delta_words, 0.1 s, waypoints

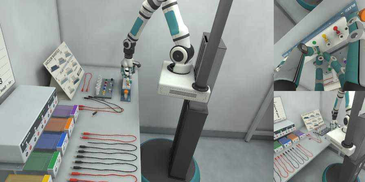R -9 723 1346, 0 100 0, -100 0 -1, 13, tips 0 -14 145, 93 -30 143, 9 12 146, -9 11 146, -97 -32 142. Base. Camera 843, 5 53 84, 100 -9 0

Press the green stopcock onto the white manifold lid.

R right 4 down 14 away 6 tipaway 0 close 12t500525482i497501502m485480484r515481484l504501502 B500500500
